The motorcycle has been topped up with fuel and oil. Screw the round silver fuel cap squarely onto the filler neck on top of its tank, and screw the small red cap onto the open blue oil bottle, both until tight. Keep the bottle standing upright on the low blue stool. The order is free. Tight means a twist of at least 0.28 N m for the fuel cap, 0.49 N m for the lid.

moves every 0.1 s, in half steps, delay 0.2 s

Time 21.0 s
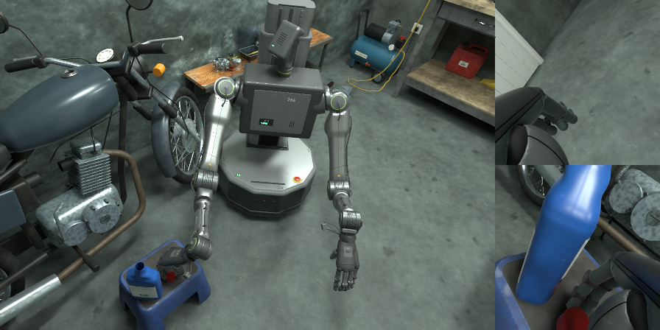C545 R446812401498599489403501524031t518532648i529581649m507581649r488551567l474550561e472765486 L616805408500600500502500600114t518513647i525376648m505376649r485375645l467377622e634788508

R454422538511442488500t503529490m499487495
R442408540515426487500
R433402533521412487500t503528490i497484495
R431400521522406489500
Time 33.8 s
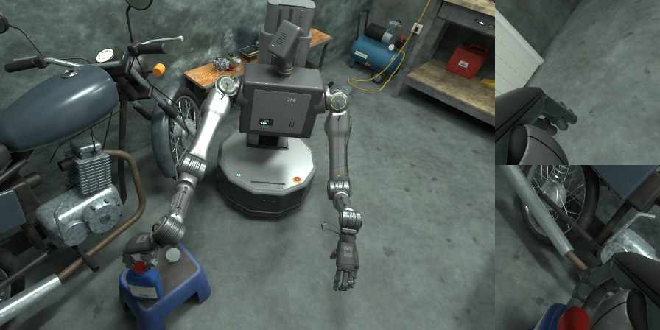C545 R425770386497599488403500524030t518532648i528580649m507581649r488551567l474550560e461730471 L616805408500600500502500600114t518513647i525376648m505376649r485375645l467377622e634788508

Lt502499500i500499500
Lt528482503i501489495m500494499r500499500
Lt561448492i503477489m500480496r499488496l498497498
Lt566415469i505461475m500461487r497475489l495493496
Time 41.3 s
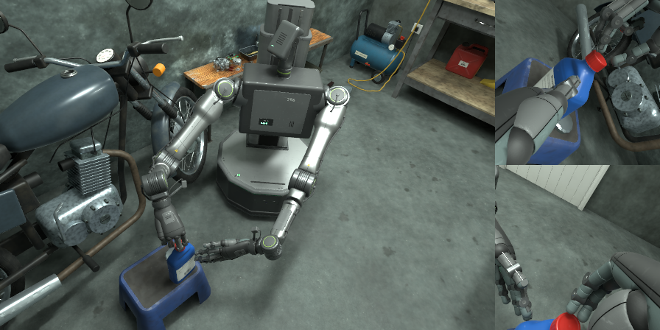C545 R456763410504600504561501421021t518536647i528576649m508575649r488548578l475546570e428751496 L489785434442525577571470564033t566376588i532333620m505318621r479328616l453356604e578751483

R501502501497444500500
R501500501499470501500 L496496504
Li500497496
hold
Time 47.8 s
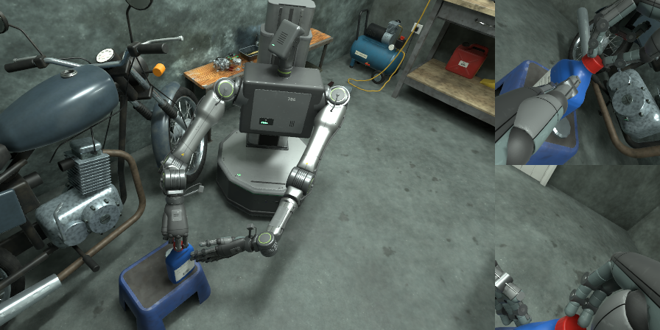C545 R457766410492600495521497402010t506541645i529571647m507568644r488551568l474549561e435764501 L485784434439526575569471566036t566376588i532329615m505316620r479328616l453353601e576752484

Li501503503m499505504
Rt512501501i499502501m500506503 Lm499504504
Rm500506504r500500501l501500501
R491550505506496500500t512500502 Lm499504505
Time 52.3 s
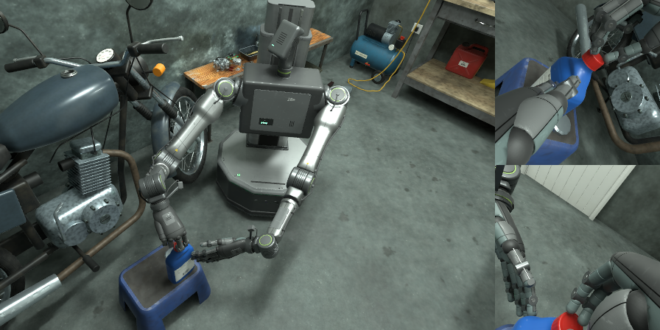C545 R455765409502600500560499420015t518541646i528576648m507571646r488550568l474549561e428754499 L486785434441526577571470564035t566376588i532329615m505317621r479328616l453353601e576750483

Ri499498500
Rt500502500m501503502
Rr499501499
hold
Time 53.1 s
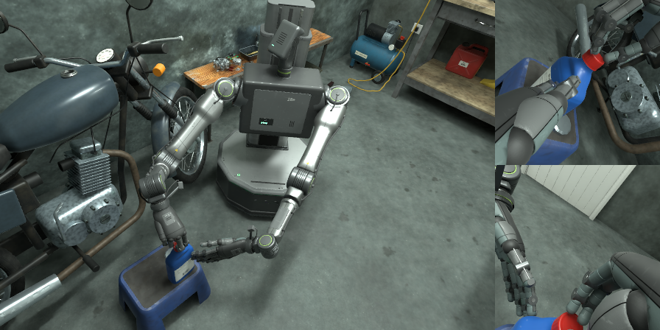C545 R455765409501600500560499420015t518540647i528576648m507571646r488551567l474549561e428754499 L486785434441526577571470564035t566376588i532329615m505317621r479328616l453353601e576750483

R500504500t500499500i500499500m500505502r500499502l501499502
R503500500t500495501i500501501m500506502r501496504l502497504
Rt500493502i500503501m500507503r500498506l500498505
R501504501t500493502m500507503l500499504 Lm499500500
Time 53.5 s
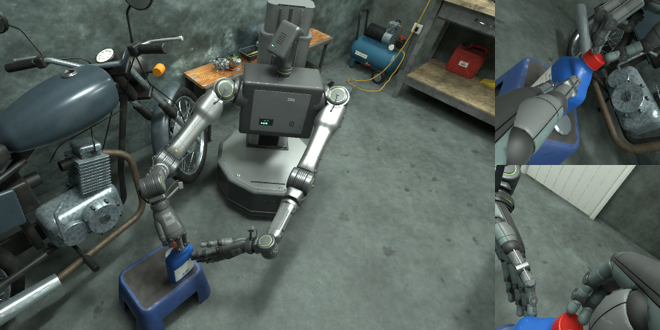C545 R455765409501600500560500420016t518539647i528576648m507572647r488549570l475548563e428754499 L486785434441525577571470564035t566376588i532329615m506317621r479328616l453353601e576750483

R500508503t500494501m500507503r500500503
R500514503t500498500i501502501m501507503r500500502l500500502
R498518504i501502500m501508503r500500502l500500502
R498522504m501510504r500500503
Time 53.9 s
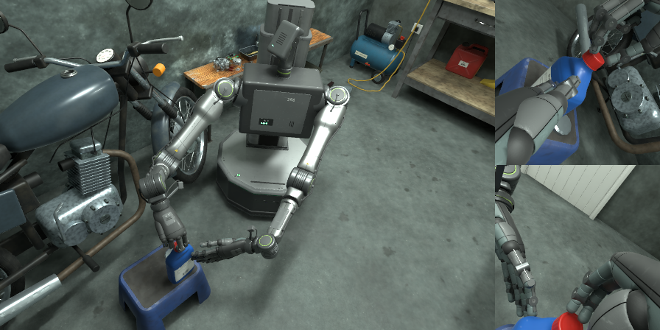C545 R455765409501600500560499420026t518532648i528578649m507574647r488548575l474547568e428754499 L486785434441526577571470564035t566376588i532329615m505317621r479328616l453353601e576750483

R498524504t500501500l501500502
R498528504m501512506r500500502l501500502
Rm501513506 Lm501500500
Ri500502501m501514507r500500501
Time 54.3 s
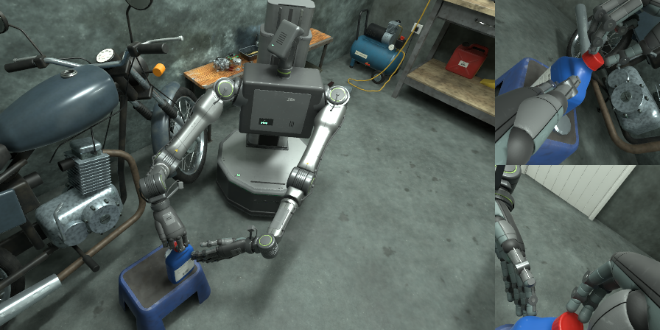C545 R455765409501600499560498420026t518532648i528578649m507574646r488548578l475547570e428755500 L486785434441525577571471564035t566376588i532329615m505317621r479328616l453353601e576750483

Rm501515507
Rm501516508 L501500501
Rm501517508
Rt500500499m501518508
R498528504504500502500m501519508
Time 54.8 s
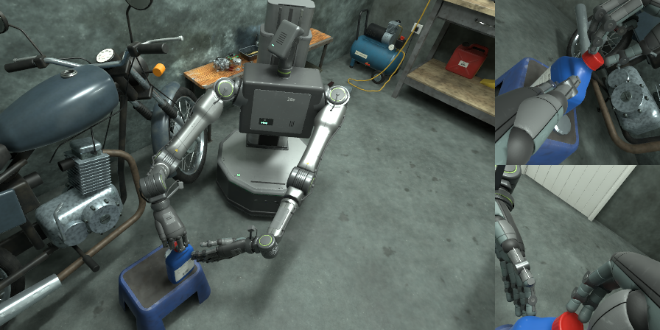C545 R455765409501600498560498420026t518533648i528579649m507574646r488548579l475547571e428755500 L486785434441525577571470564035t566376588i532329615m505317621r479328616l453353601e576750483

R498526504501500507500m501520509
R500526506496500514500
R501528504496502517500m501520508
R501532504496502514500t500500501i500499500
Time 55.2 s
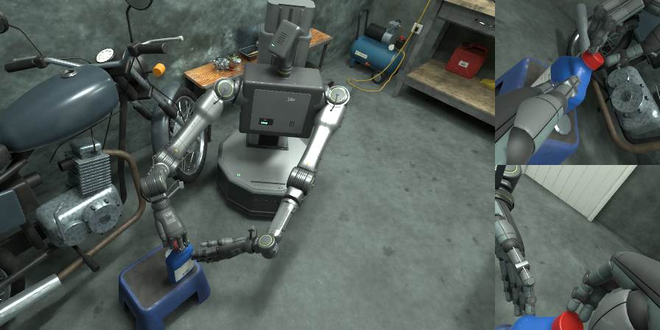C545 R455765409499600496560497420028t518533647i528580650m507577648r488548579l475547571e428756500 L486785434441526577571470564035t566376588i532329615m505317621r479328616l453353601e576750483

R498536504501500510500m500519507
R495542507502500506500 Lm500501501
R494546505507500502500i500498500
R491550505510502499500
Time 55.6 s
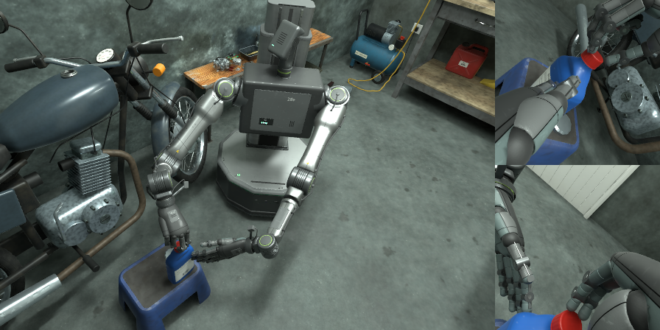C545 R456765409491599489560497420029t518533648i529580650m507579649r488548579l475547571e429758502 L486785434441526577571470564035t566376588i532329615m505317621r479328616l453353601e576750483

R491554505511502498500
R490558506513502499500t500502500i500497500m501508505
R490558506513502499500t500504499m501503502
Rt501509498i499497499m500500501r500500498l500500498
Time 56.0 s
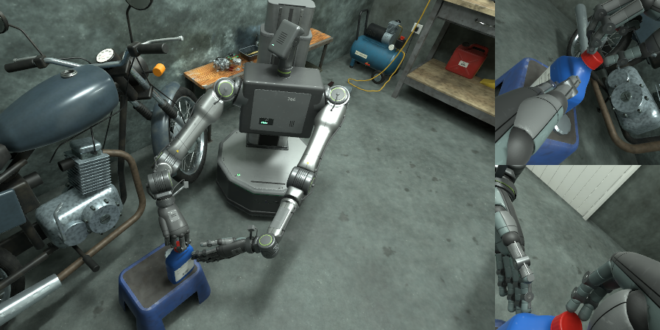C545 R455766409493599489560495420027t517532649i529578649m507577647r488548579l475547571e428759502 L486784435441526577571471564035t566376588i532329615m505318622r479328616l453353601e576750483

Rr500500496l500500497
Rt501512498
Rt501513497i499495499m501500504r500500497l501501497
R493548507t501514497r500501497 L500500500
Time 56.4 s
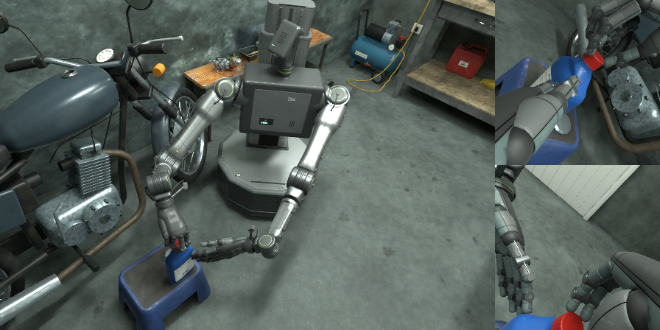C545 R456767409494599490560496420029t517530649i529579649m506576644r488548576l474547568e428759502 L487785435441525577571471564035t566376588i532329615m505318622r479328616l453353601e576750482

Rt502515497i499494499m501499504l500501498
Rt502516497
R491548508t502517496i498493499m500498504
Rt502518496r500501499
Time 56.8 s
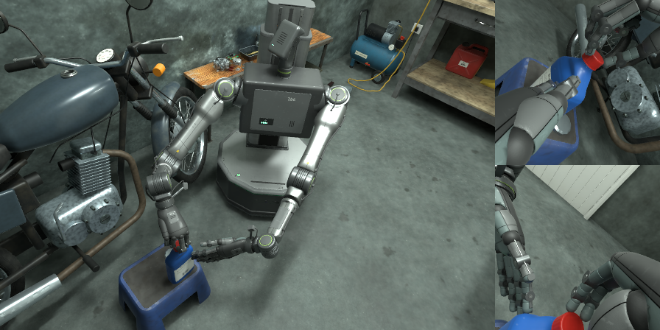C545 R455767409494599491560496420029t517530648i529578649m507576643r488549572l474548565e429759502 L486784435441525577571471564035t566376588i532329615m505318622r479328616l453353601e576749482

R491550508508508501500t502519495i498492498m500497503
R491550508508516501500t502520495l501500499
R491550508508524501500t502521495i498491498m501496503
R491550508510530502500t503522495r500500499 L499502501
R493550507510536502500t504523494i498490497m500496503 L497502503
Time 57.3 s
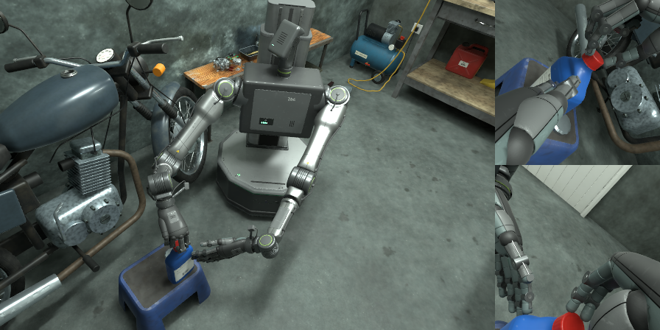C545 R456767409494599491552496415028t515530648i529578649m507575643r488549571l475548565e429760502 L487784434441526577571471564035t566376588i532329615m505318622r479328616l453353601e576749482

R494550508508538501500t505524494m500496504l500500499 L496500504
R494550508508538501500t507525493i498489497m500495503r499501499 L496500504
R491548508510538499500t508526493m500496504 L496502504
R493548507510538499500 L496502504
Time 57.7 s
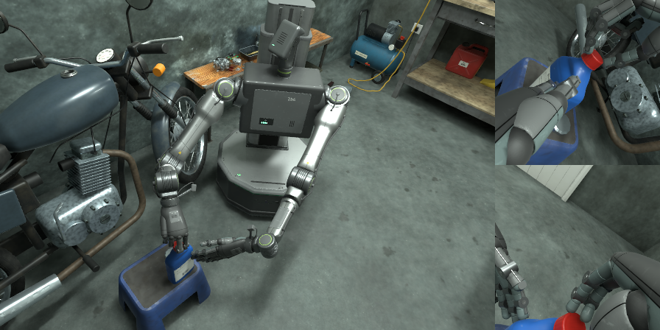C545 R456767409492599493533496406026t510531648i529577648m507574642r488550570l474548564e432763503 L486784435441526577571471564035t566376588i532329615m505318621r479328616l453353601e576750483

R493550507510536499500t510528492i498489497m500495504r500500499l500501499 L496502504m501500500
R494550508508532501500
R494548508508526501500t512530492i497489497r500500498 L496502504
R494548508510518499500
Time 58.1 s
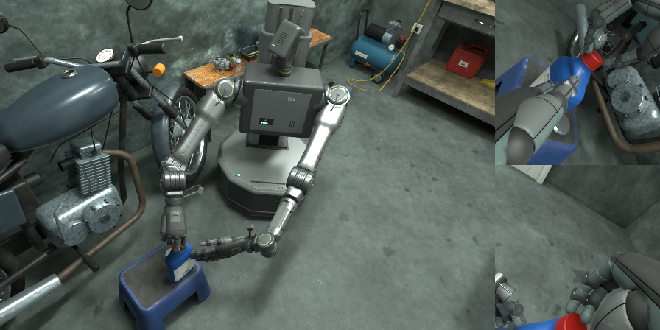C545 R456767410491599495516496401023t507532647i529575648m507571641r488550570l474549563e436765502 L485784435441526576571471564035t566376588i532329615m505318621r479328616l453353601e576751483

Rt514531491i497489497m500497504r500501499l501500499
R493548507 Li500500501
R493548507507504499500t515532490i497487496r500501499
hold
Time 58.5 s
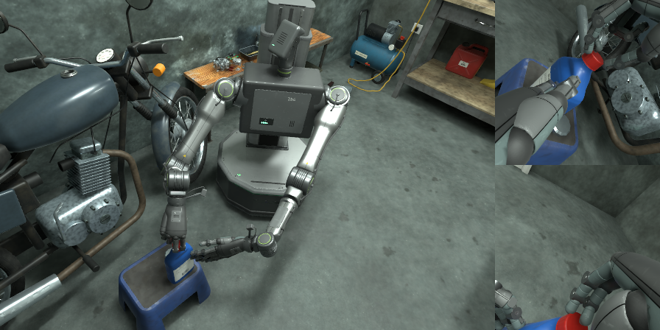C545 R456767410491600496510497401021t505533647i529575648m507569640r488551568l474549562e438766501 L485785435440526576570471565035t566376588i532329615m505318621r479328616l453353601e576751484

Rt515533489m500497504r500501498l500501499 Lm501500500
hold
R493546507507500499500
R494542505507488499500 L501500504
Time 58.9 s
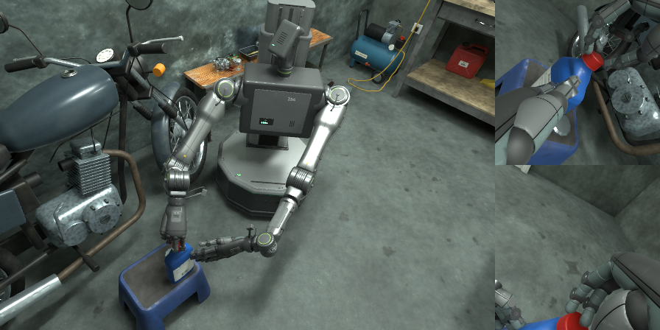C545 R456767410491599496509497400019t505534646i530576648m507566640r488551567l474550561e438766501 L485785435440526576570471565035t566376588i532329615m505317621r479328616l453353601e576751484

R493538504507474499500t514531490m500501505 L503500503
R491530502507464499500t514529491i496487496m500503505 L504500502
R491524502506460498500 L506500500
R493516501504458496500t512528492i497486497m501505507 L507500499
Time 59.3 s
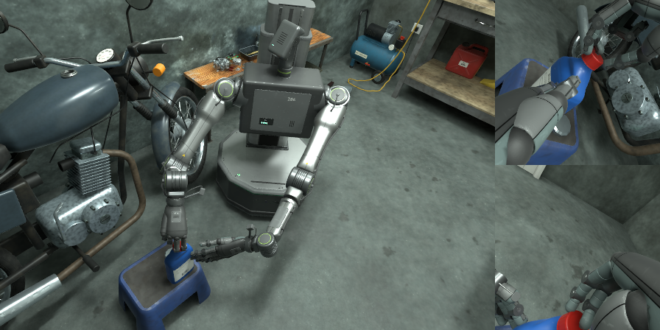C545 R456768410491600496523498403018t508535647i530578649m506563639r488551567l474550561e435764501 L485785435440526576570471565035t566376588i532329615m505317621r479328616l453353601e576751484

R493508498505458493500t508519495i498489498m500504504 L507500499
R495504497505460493500t500506499i500496499m500501501
R496500498505464493500t497499500i500498499m500500499 L506498500m499500500
R499492499505464493500i500498499m500501499
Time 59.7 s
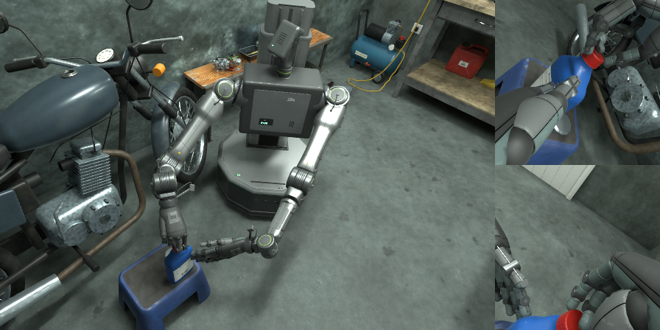C545 R455767409495600497550500413019t511534647i530581650m506562639r488551567l474550561e430759501 L486785434441525577571470564035t566376588i532329616m506317621r479328616l453353601e576750483

R499484499505460493500t498499499i500499499m500502500
R499480499504446496500i500501499m500502500
R500480500501434499500t499497499i500504500m500504501
R500486500500428500500t503494500i499505500m500510504r500499502l500499502
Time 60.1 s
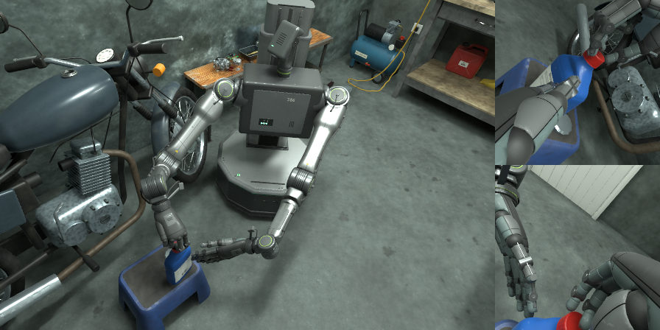C545 R455766409498600499569500427022t509532647i530580648m507564639r488551567l474550561e428753498 L486785434441525577571470564035t566376588i532329616m505317621r479328616l453353601e577750483

R501492501499432499500t509502502i499500501m501513510r500496512l501497510
R501496501499444499500i499497501m501509509 L503498503
R501498501500458500500t505506501
Ri500494500
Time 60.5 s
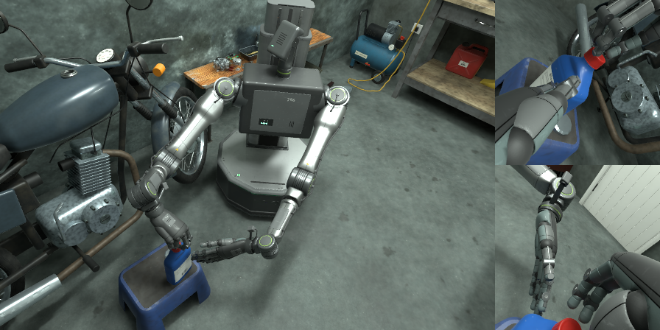C545 R455764409500600498593499462030t516532648i529582649m507577649r488548577l475547569e431745491 L486785434441525577571470564035t566376588i532329616m505317621r479328616l453353601e577750483

Rt501505499i500497499m500498499
R501498501500498500500t501500500i500497500m500500499
Rt500499500
hold
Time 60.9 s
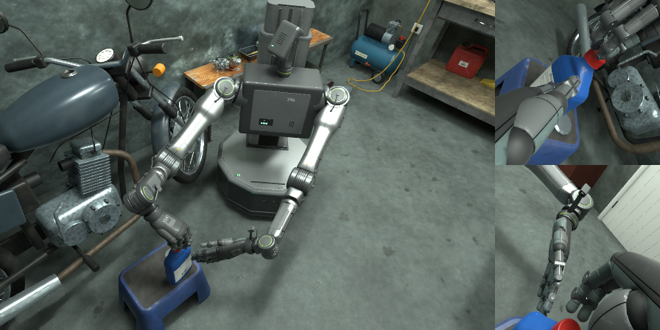C545 R455764409500600498596500472023t518536648i528578649m508576649r488548579l475547571e432743489 L486785434441525577571470564035t566376588i532329616m505317621r479328616l453353601e577750483

hold
hold
L501496504
L502496506
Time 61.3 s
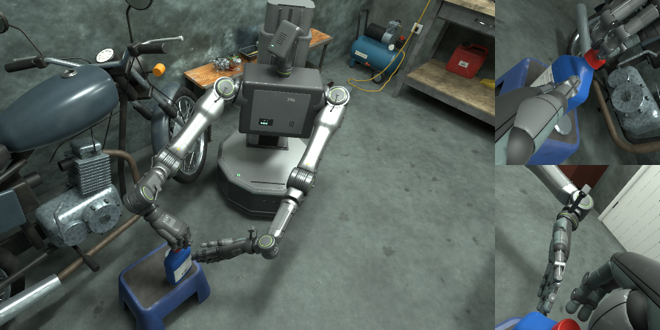C545 R455764409500600498596499472025t518534648i528577650m508577649r488548579l475547571e432743489 L486785434441525577571470564035t566376588i532329616m505317621r479328616l453353601e577750483

hold
hold
hold
R494498500 L496498504
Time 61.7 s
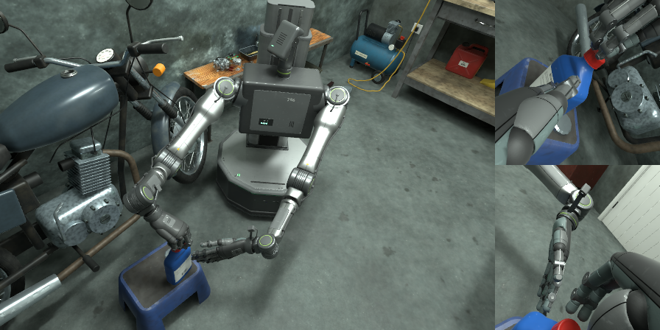C545 R455764409500600498596500472025t518534648i528577650m508577649r488548579l475547571e432743489 L487785434441525577571470564035t566376588i532329616m505317621r479328616l453353601e577751483

R487500498 L493498504
R487502498 L490496504
R494504500 L493496507
R500508503499500501500 L493496507
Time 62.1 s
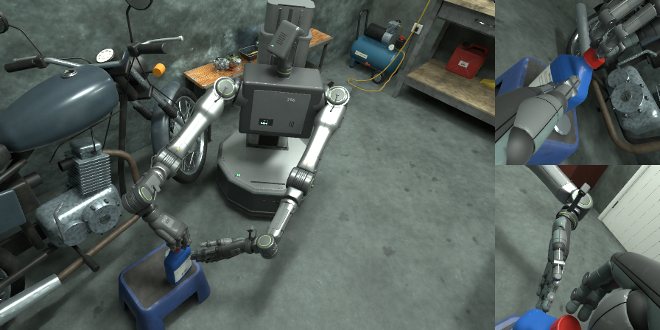C545 R453765408500600498596499472025t518534648i528577650m508577649r488548579l475547571e432742489 L485785434442525577571470564035t566376588i532329616m505317621r479328616l453353601e576749483

R500514503497500503500m500500501 L495498507
R498520504497500503500m500500501
R497528505496500501500 L500498506
R494536505497502503500i500501500m500501502
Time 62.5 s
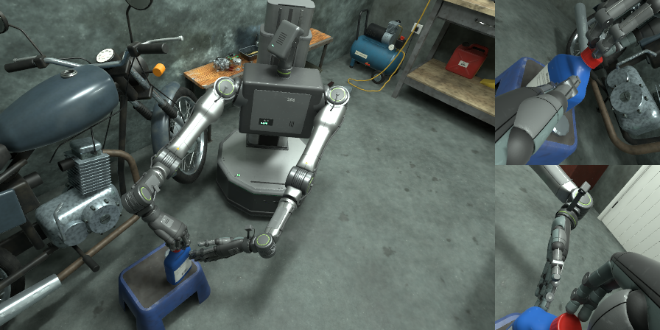C545 R453765408500600496596499472024t518534648i528576649m508576648r488548579l475547571e432743489 L484785435441525577571470564035t566376588i532329616m505317621r479328616l453353601e575749483

R493542507497502503500t500501500m500502503
R493548507498502504500
R491552505498500504500m500503504 L499500501
R491556505i500502500m500503505
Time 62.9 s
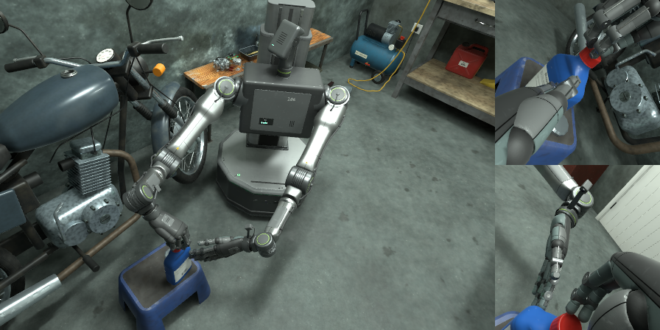C545 R453765409499600491596498472024t517534648i528576649m507575647r488548579l475547571e431745491 L484784436441526577571471564035t566376588i532329616m505317621r479328616l453353601e575749483

R490558506t501502500i500501500m500505504
Rt501506499i500498500m500503502r500501499l500500499
Rt501507499m500502502r500500497l500500497
Rt501507499m500501502r500500496
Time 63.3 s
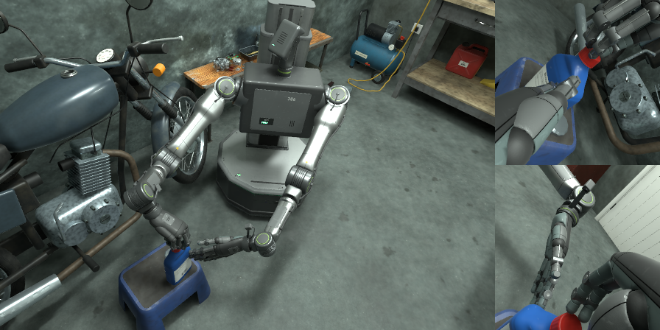C545 R453766409499599489596498473024t517534648i528577649m507576646r488548578l475547571e430746492 L484784436441526577571471564035t566376588i532329616m505317621r479328616l453353601e575749483

Ri499497500l500500497 Lm501500501
Rr500501498
Lm501500500
Rr500501499 Lm501499499
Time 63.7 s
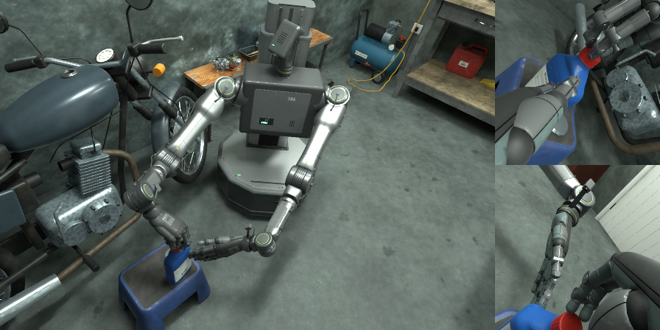C545 R453766409499599489596498473024t517535648i528577649m507576646r488548574l474547567e430746492 L484784436441526577571471564035t566376588i532329616m505317622r479328616l453353601e575749483

L499502499m501499499
L499504499m501499498
Lm501499498
hold
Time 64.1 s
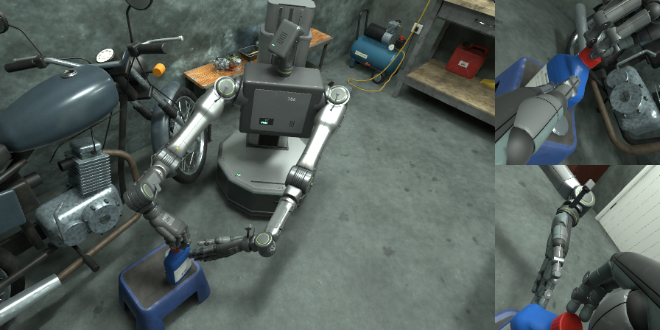C545 R453766409499599490596498473024t517535648i528577649m507576646r488549573l474547567e430746492 L484784435441526577571471564035t566376588i532329616m505318623r479328616l453353601e575748482

Lm501498496
L499502501m501497495
Lm500497495
R491556505504504502500 Lm500497494
R491556505504512502500 Lm500496493
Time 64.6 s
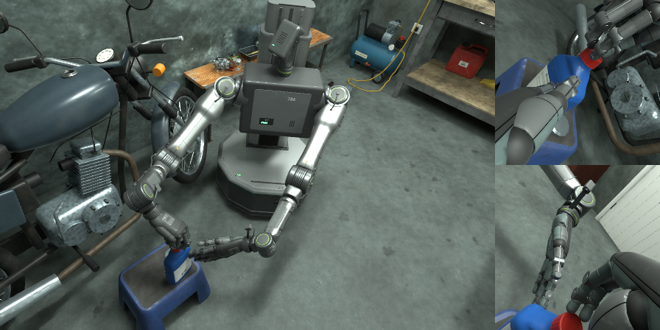C545 R453766409499599490596498473024t517535648i528577649m507576646r488549573l474547567e430746492 L484785435441526576571471564034t566376588i532329616m506320624r479328616l453353601e574747482

R491556505504520502500 Lm500496492
R493556504505530503500 Lm500497494
R491556505507536502500 L497502503i500500499m500501501
R491556505506540500500 Lm500502504
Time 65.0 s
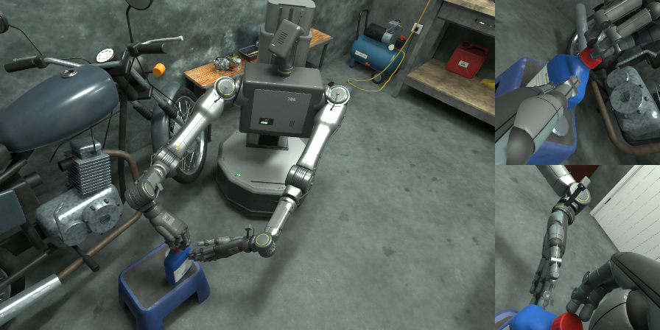C545 R453766409498599490592498461023t514535647i528576648m507576645r488549573l474547567e429748494 L483785435441526577571471564036t566376588i532329615m505315616r479328616l453353601e574747482

R490556504504542502500 L496502504m500504506
R490556504504542502500 L494502505i500501502m500504506
R490554504505542503500
R490554504507542502500 L494502508i501501502m500502503
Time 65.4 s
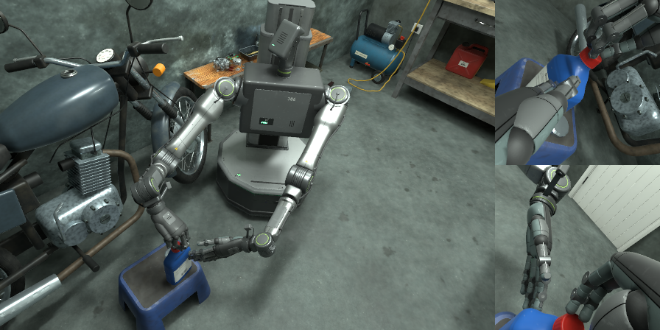C545 R454766409496599490582498443021t509535647i529575648m507575645r488549573l474547567e427753498 L483785435441526576570471565036t566376588i531329614m505317619r479328616l453353601e574748482

R490554504507542502500 L494502511
R490554504506538500500i499500501r500500499l501501499 Li501500500
R490554506506530500500t511507500m500502504r500500498l501501498 L494500511i501502501m500503504
Rt512508499i499500500m500501503r500501497l500501498
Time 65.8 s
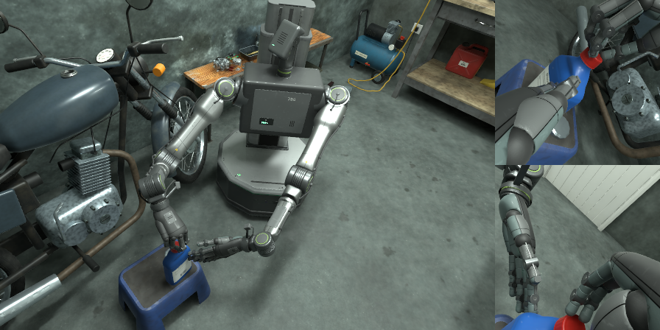C545 R454766409494599491567497426019t506535646i529572647m507574644r488549573l474547566e427756501 L482785435440526575570471566036t566376588i532328614m505316619r479328616l453353601e574749483

Rt513510499l500501498 Li501502502
Rt513508499i499501501r499501497l500501497 Lm500504505
Rt513509499r499501497 Lm500505506
Rt513510499i499500501m500500503l500501498 Li501502503
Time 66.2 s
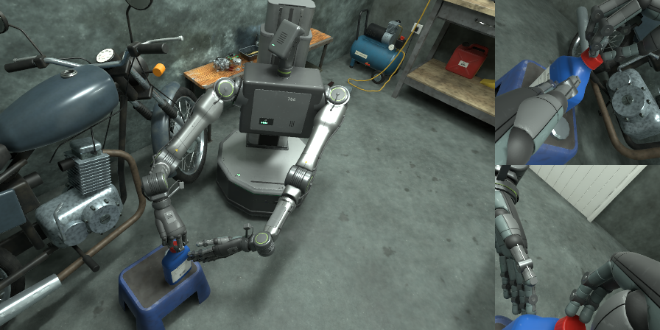C545 R453766409494599491563497422019t505536646i529572647m507574644r488550569l474549563e427757502 L482785435439526575569471566036t566376588i532328614m505316619r479328616l453353601e574749483

R491554505508506501500t513511499r500501498
R491554505508512501500 Li500503503
R491554505510518499500l500500499 L496500514
R490554506510524496500t513510499
